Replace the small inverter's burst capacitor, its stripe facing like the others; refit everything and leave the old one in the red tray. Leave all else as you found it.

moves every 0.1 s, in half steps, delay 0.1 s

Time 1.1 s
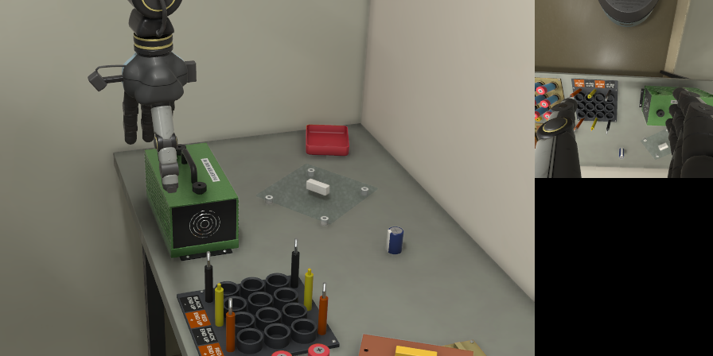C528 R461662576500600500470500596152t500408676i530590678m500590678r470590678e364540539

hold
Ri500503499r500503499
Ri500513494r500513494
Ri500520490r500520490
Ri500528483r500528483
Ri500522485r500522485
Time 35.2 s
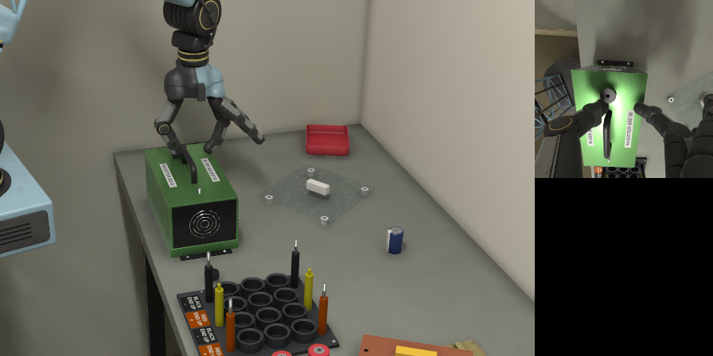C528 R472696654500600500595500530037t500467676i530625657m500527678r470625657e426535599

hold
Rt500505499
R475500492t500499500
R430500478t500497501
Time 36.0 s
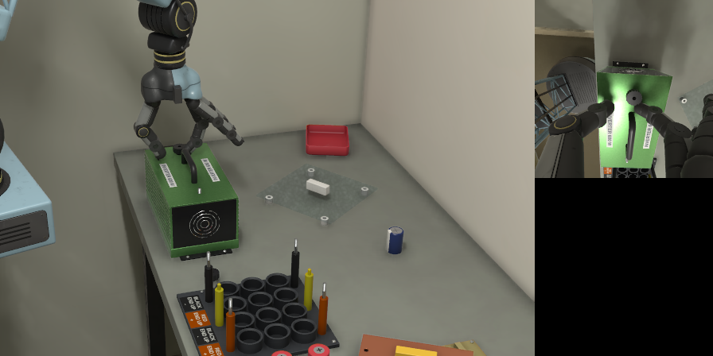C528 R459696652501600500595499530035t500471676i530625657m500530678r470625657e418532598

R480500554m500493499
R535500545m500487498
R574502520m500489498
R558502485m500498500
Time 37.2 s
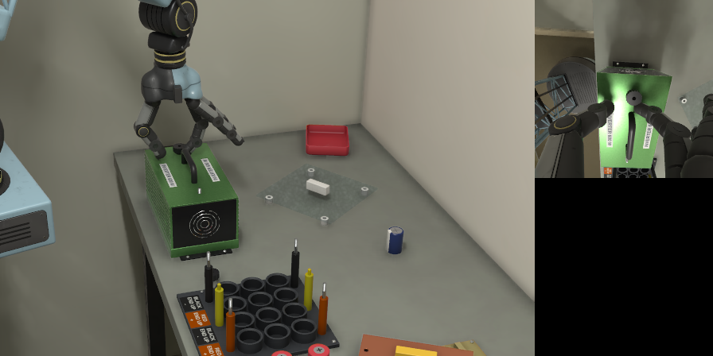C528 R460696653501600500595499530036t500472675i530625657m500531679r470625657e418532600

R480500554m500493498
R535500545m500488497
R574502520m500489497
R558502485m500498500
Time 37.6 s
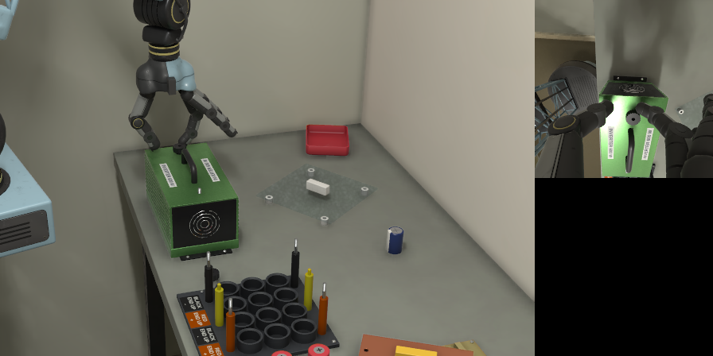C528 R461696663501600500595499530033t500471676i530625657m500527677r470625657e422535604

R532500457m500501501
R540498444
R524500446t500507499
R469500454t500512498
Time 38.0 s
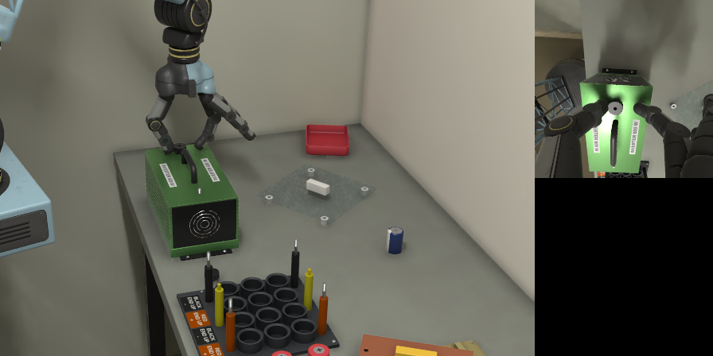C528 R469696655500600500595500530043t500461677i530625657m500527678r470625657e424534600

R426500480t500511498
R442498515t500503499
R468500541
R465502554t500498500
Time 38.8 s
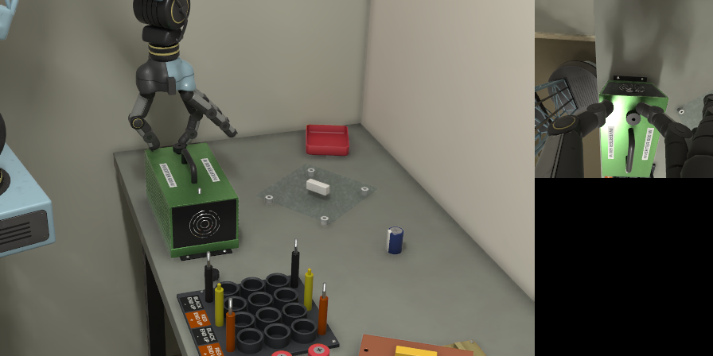C528 R461696663501600500595499530034t500470675i530625657m500527678r470625657e423535604

R530500457m500501500
R539498446
R527500448t500507499
R469502454t500512499
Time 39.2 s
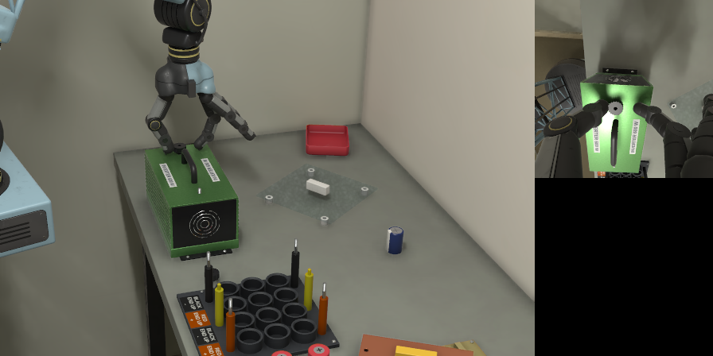C528 R469696655500600500595500530043t500461677i530625657m500527678r470625657e424534599

R426500480t500512498
R440498515t500503499
R468500541t500499500
R465502554
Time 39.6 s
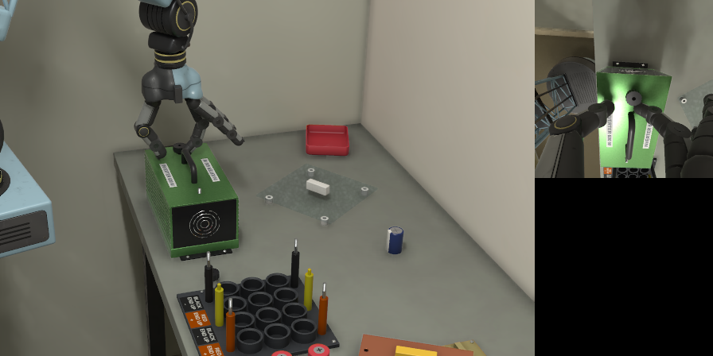C528 R460696653501600500595499530036t500473675i530625657m500531679r470625657e419532599

R480500554
R535500545m500488498
R574502520m500489498
R558502485m500498500
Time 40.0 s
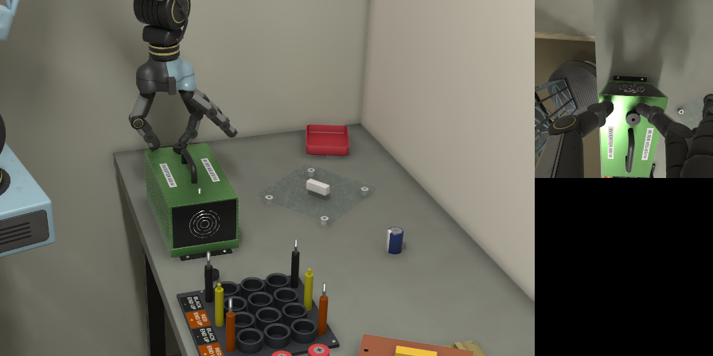C528 R458696662501600500595499530035t500471676i530625657m500529678r470625657e420534603

R530498457
R538498444
R548500455t500507498m500502500
R535502477t500512498
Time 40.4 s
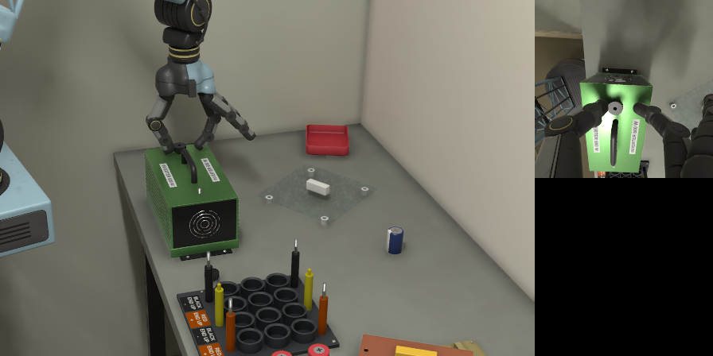C528 R467696657500600500595500530042t500461677i530625657m500526678r470625657e424535601

Rt500513498
Rt500509498
R500498502
R492498499
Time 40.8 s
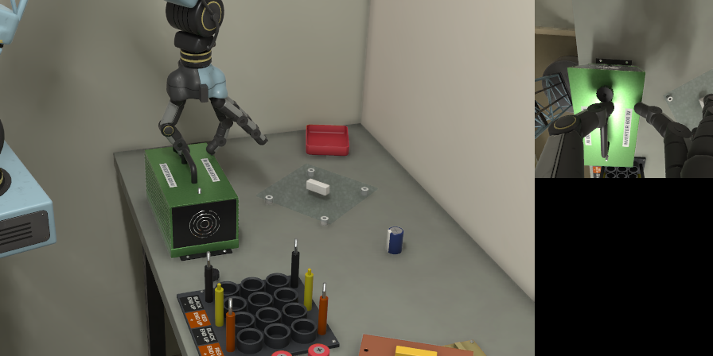C528 R472696654500600500595500530031t500474675i530625657m500528678r470625657e425535600

R454500487t500498500
R418500476t500496501
R425500497t500494502
R458498528
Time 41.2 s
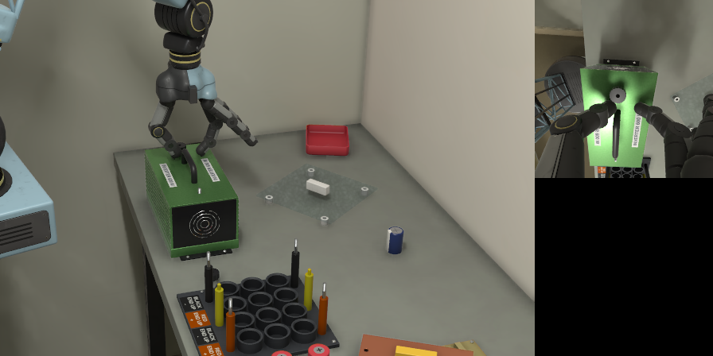C528 R464696652500600500595500530030t500474675i530625657m500528678r470625657e421533598

R471502551
R463502554m500495499
R505500548m500490499
R562500533m500487498
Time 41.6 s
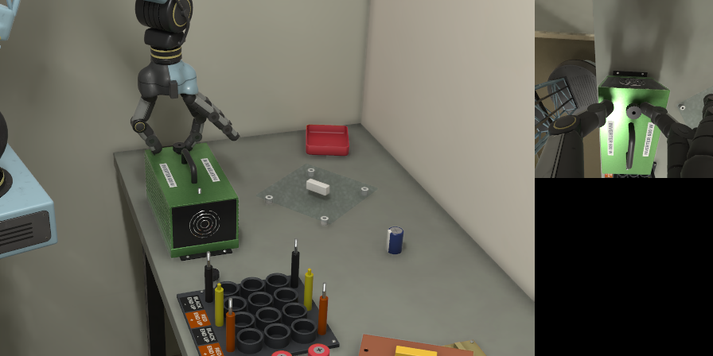C528 R455696660501600500595499530041t500471676i530625657m500535679r470625657e418533603

R573502503m500494499
R542502470m500499500
R529498449m500502500
R540500444
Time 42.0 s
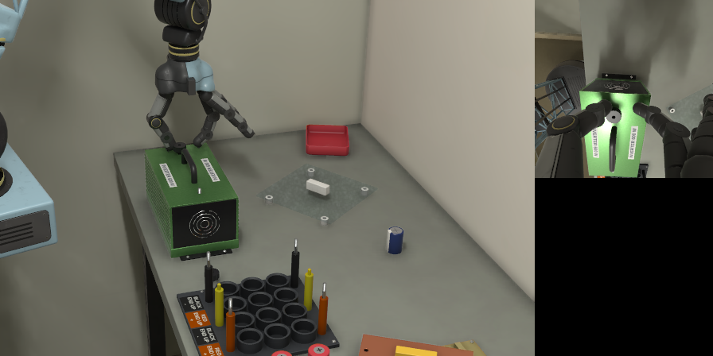C528 R465696660500600500595500530038t500465677i530625657m500526678r470625657e423535602

R503502449t500509498
R444500464t500512497
R427498497t500507498
R456498531t500501500e489498508
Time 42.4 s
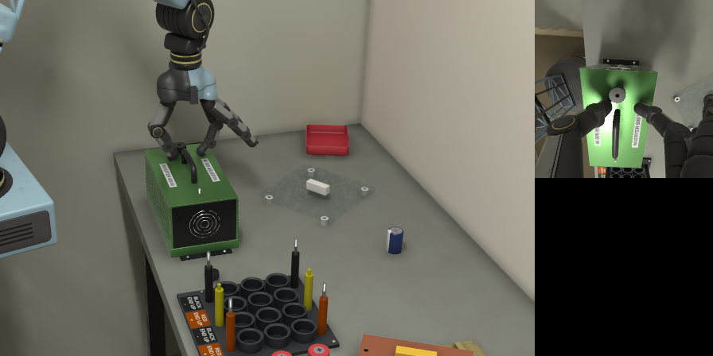C528 R462696651500600500595500530034t500471675i530625657m500527678r470625657e418532598

R471502551e501506520
R465502554
R503500548m500491499
R560500536m500488498
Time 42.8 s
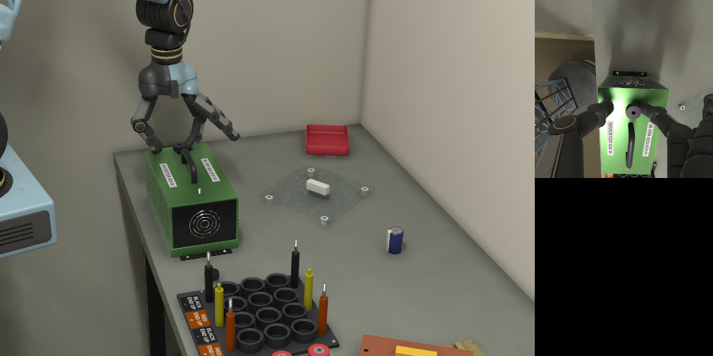C528 R455696660501600500595499530041t500471676i530625657m500535679r470625657e419533602

R573502503
R542502470m500499500
R529498449m500501500
R540500444m500502500
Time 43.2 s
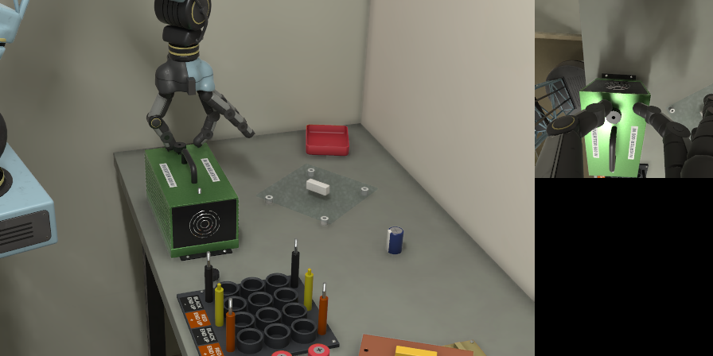C528 R465696660500600500595500530037t500465677i530625657m500526678r470625657e424535601

R503502449t500509498
R442500466t500512498
R430498494t500505499
R468498519t500501500
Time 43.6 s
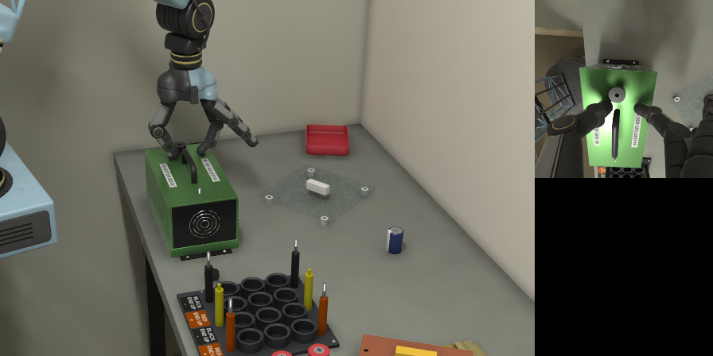C528 R462696651500600500595500530033t500471676i530625657m500527678r470625657e419532598

R495502537t500499500
R488502542m500499500
R471500535
R474500526t500499500m500496500
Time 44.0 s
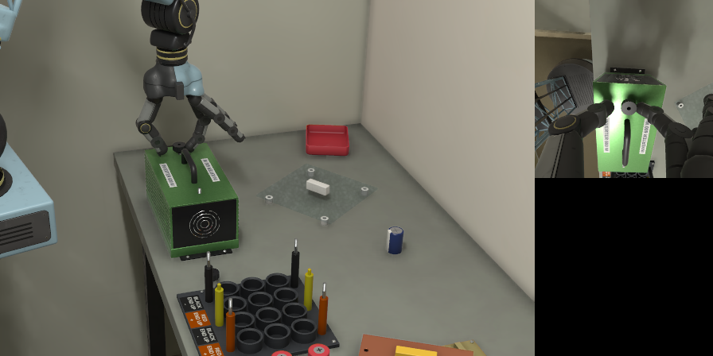C528 R459696658501600500595500530037t500471676i530625657m500531679r470625657e419533601

R516500524m500495499
R558500524m500494499
R557502506m500498500
R525502480m500501500
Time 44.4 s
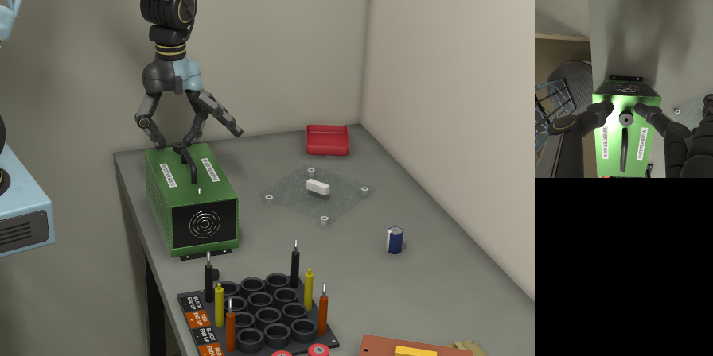C528 R464696663500600500595500530033t500470676i530625657m500526678r470625657e423535604

R505498463m500501500
R516498457m500501500
R529500463t500504499
R534500473t500506499
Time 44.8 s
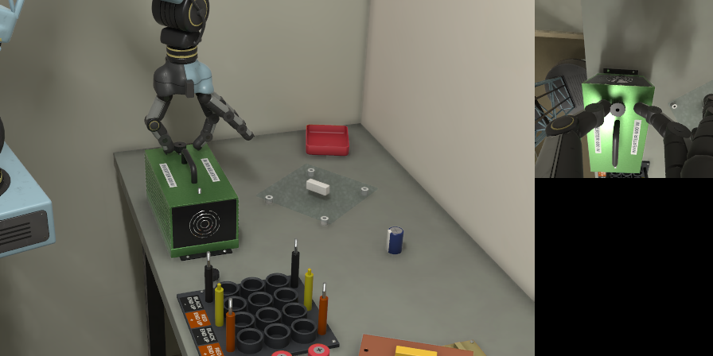C528 R465696657500600500595500530038t500465677i530625657m500527678r470625657e423534601

R525500488t500508499
Rt500507499
Rt500505499
hold
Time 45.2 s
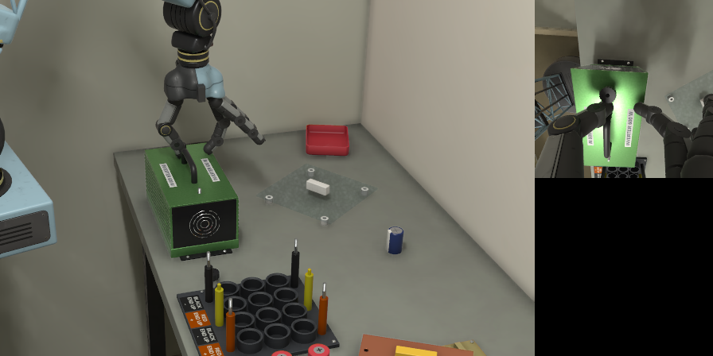C528 R470696654500600500595500530033t500471676i530625657m500527678r470625657e425535599

hold
hold
Rt500501500
R490500497500504500500t500499500
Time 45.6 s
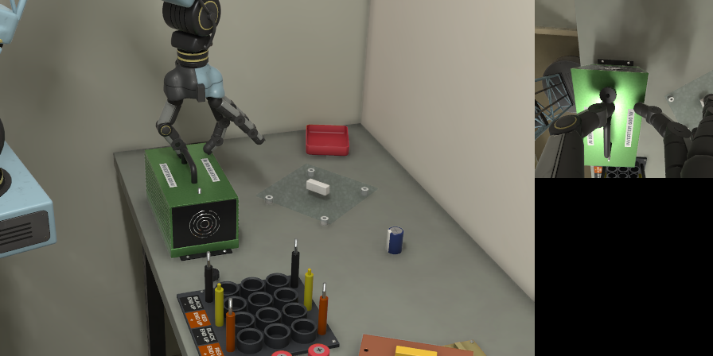C528 R470696654500600500595500531031t500473675i530625657m500527678r470625657e424535599

R472500490500510500500
R459500496500518500500
R462500520500520500500t500498500
R476500532500516500500
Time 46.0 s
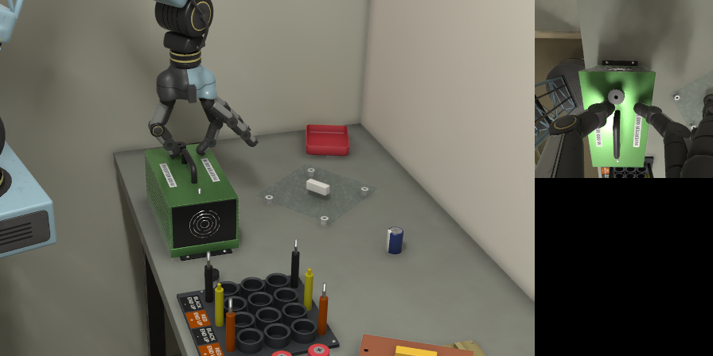C528 R466696653500600500597500524032t500472675i530625657m500527678r470625657e421533599

R489502524
R497500507500504500500
hold
hold
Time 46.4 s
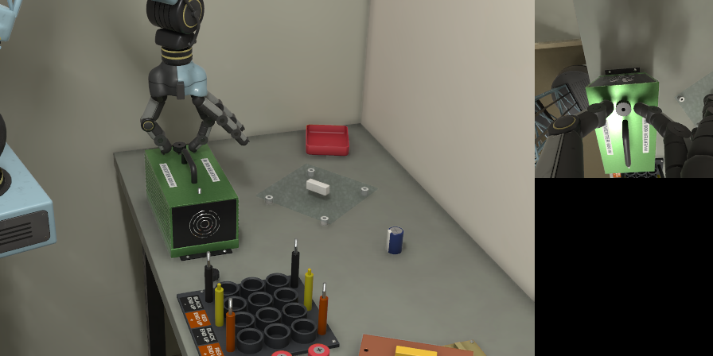C528 R462696657500600500599500517033t500471675i530625657m500527678r470625657e420534602

R500500500500498500500m500499500
Rt500504500m500495500
Rt500507500m500492500
Rt500510500m500490500
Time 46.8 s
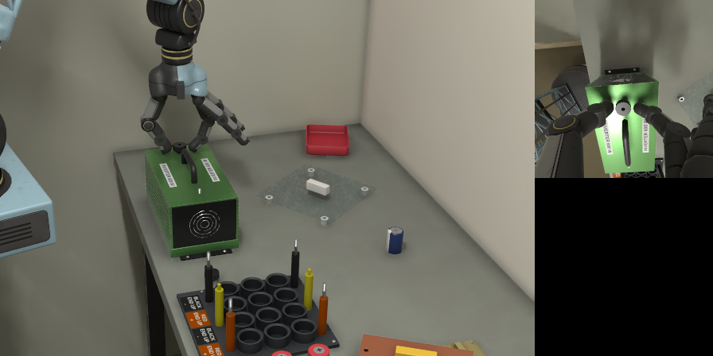C528 R463696657500600500598500517029t500472675i530625657m500525678r470625657e420534602

Rt500501500i500499501m500497499r500499501
Rt500503499i500496504m500494498r500496504
R500500500t500506497i500493506m500489495r500493506
Rt500508497i500493506m500487495r500493506
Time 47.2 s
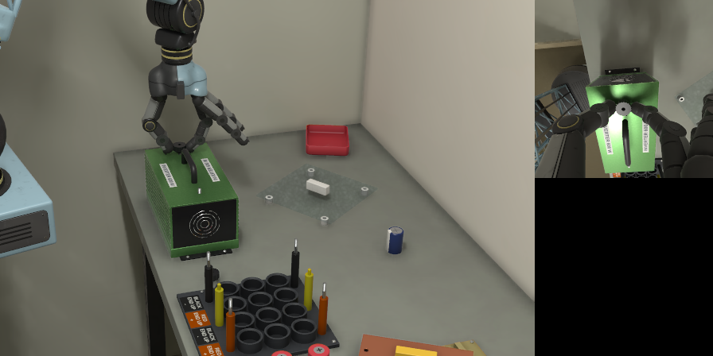C528 R462696657500600500598500517023t500475676i530624658m500521678r470624658e420534602

R500496500500498500500t500510497i500492506m500486495r500492506
R500494500500490500500i500492506r500492506
R500494500500472500500i500492506r500492506
R500494500500456500500i500492505r500492505
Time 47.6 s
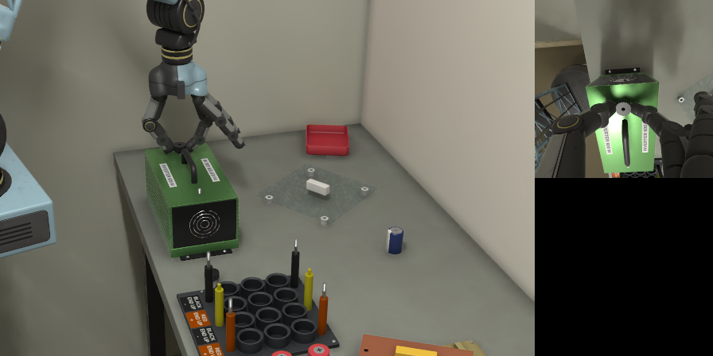C528 R462696657500600500598500522020t500476675i530613666m500520678r470613666e420534601

R500494500500444500500t500509497i500492505r500492505
R500492500500442500500i500492505r500492505
R500482498500460500500i500492504r500492504
R498468500
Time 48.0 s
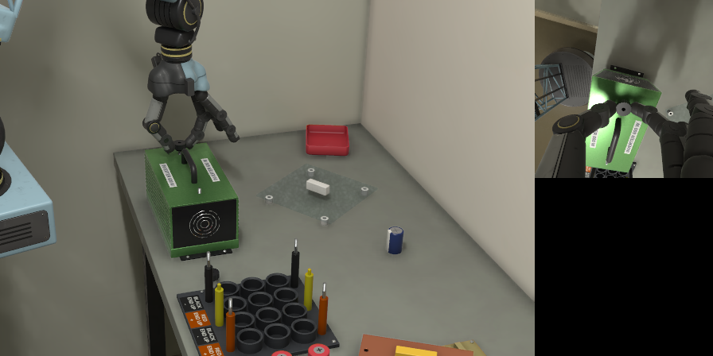C528 R463695657501600500583500556020t500477675i530604672m500520678r470604672e421533598

R486456512
R472458530500502502500i500495502r500495502
R455490551500504502500e492500513
R441528565500506500500e512516543
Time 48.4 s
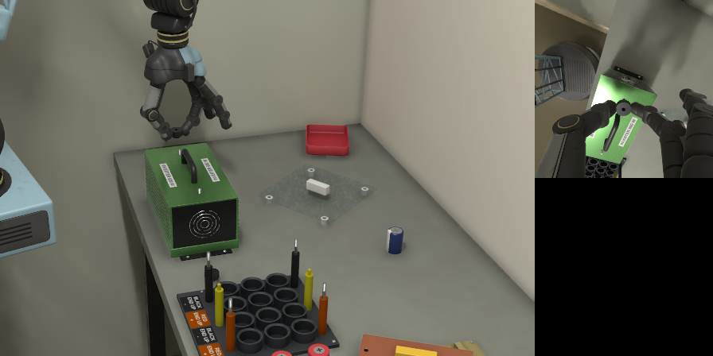C528 R459687661500600500582500558020t500477675i530597675m500520678r470597675e416531597

R441566565500506500500
R448586556500506500500
R466602533
R484610516
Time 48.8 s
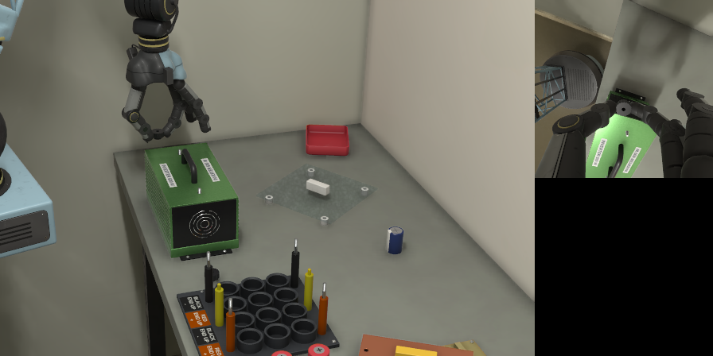C528 R448700673500600499584500554020t500477675i530595676m500520678r470595676e423538612

R495606505
R498592500
R500568498
R502546498
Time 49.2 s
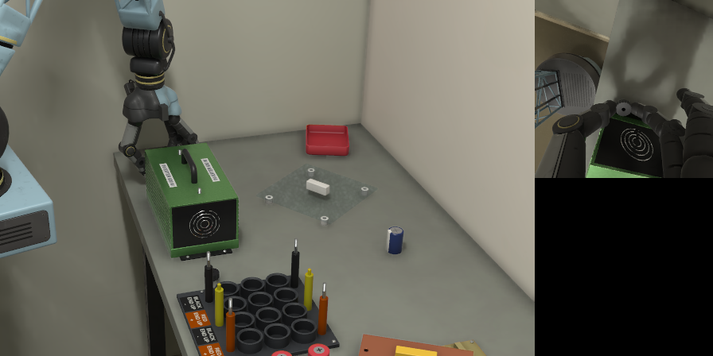C528 R446720675500600499584500554020t500477675i530595676m500520678r470595676e430548626

R502524498
hold
hold
hold
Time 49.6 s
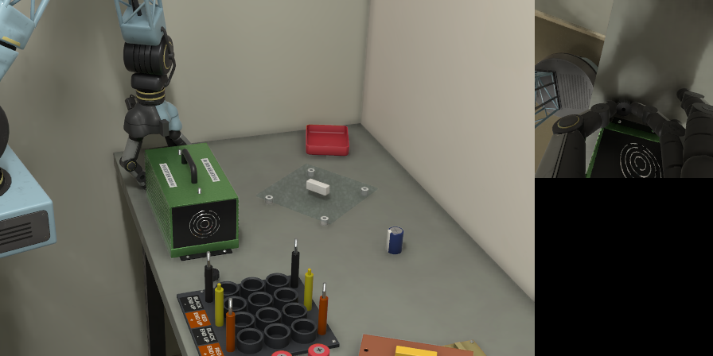C528 R447725674500600500584500554020t500477675i530595676m500520678r470595676e431550628

Rt500504499m500493498
Rt500499500m500499500
Rm500501500
R500500500t500499500
Rt500499500m500501500
Rm500501500
R500498500t500495500i500502499m500505500r500502499
R500494500t500493500i500515492m500507500r500515492
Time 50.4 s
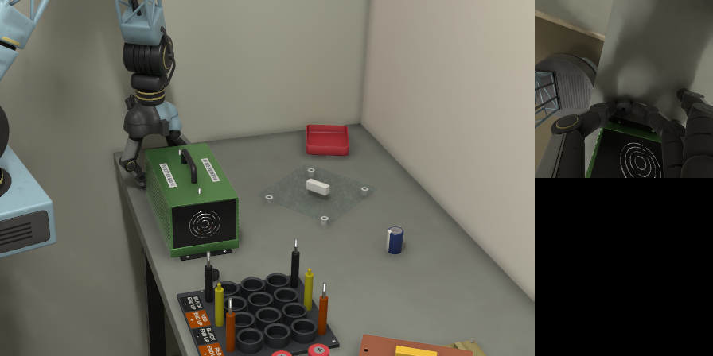C528 R447725675500600500584500554026t500474676i530595676m500523678r470595676e431550628

R500484500t500494500i500517491r500517491
R500470500t500498500i500516490m500503500r500516490
R500446500i500515489r500515489
R500422500i500513490m500499500r500513490
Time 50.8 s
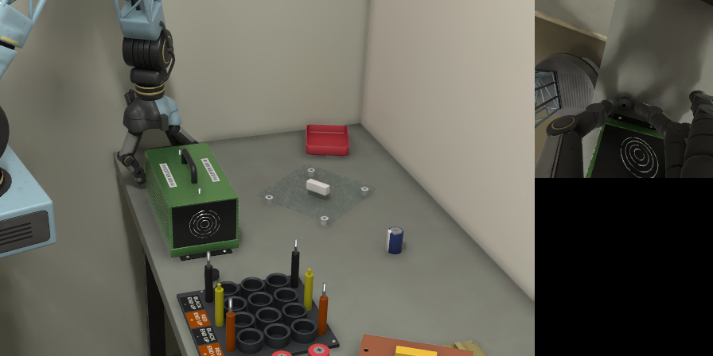C528 R447719675500600500584500554036t500469676i530614665m500529678r470614665e428546624

R500404498
R501398496i500505496r500505496
R510400482498504502500
R521406465498508502500
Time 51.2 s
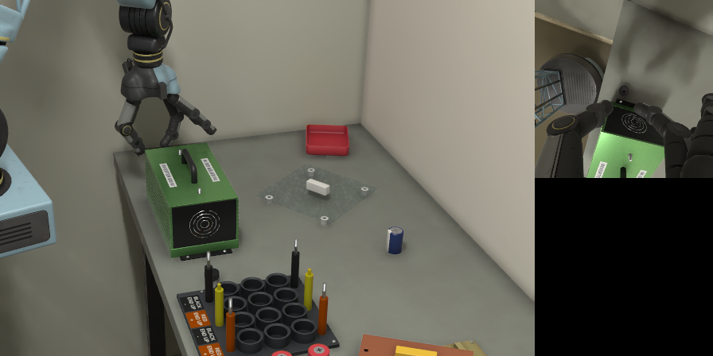C528 R447699673501600500584499554035t500469676i530624658m500528678r470624658e420536609

R534424442498512502500
R544442425498514502500
R548458414499516504500
R550466412499518504500
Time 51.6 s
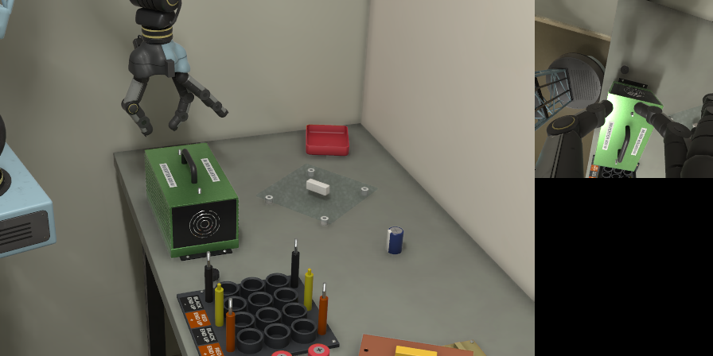C528 R454687662499600500588501547035t500469676i530624657m500528678r470624657e415531598

R551474410498518502500
R550480414496518503500
R545492421496516503500
R537504436498514502500
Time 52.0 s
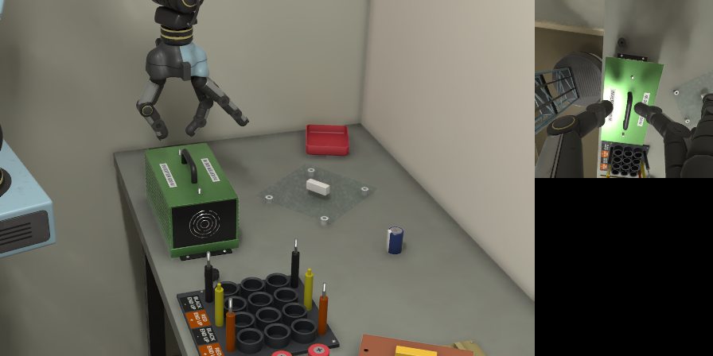C528 R465682642497600499594503534035t500469676i530624657m500528678r470624657e410528587

R524518458498508500500
R511522478
R503518493
hold
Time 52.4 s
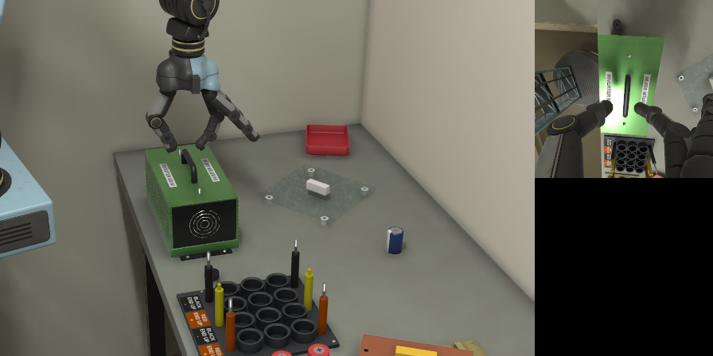C528 R468685636496600499595504531035t500469676i530624657m500528678r470624657e413528586

hold
R500498500500502500500
hold
hold
